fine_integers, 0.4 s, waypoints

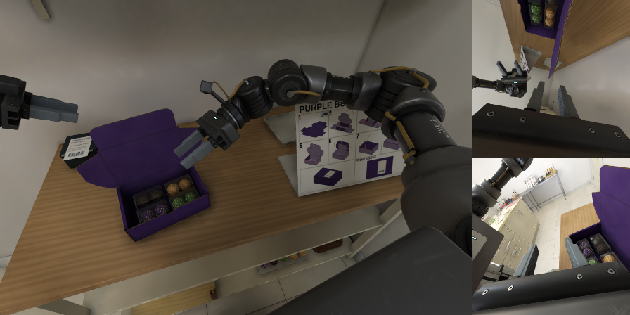R 466 -58 269, -19 91 -38, 95 8 -28, 53. L 619 138 343, 8 -85 -53, 100 9 0, 28. Base. Head -24 46. Camera 124 -33 600, 64 -28 -72, -40 -91 0
46599,-5764,26910,-15011,-13537,-6811,5265,61863,13787,34268,15216,16643,-8432,2755,0,0,0,-4166,8025

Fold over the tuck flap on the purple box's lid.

46622,-5853,25894,-15012,-13538,-6809,5265,61885,13774,33262,15217,16645,-8438,2755,-3,0,-6,-4139,8020
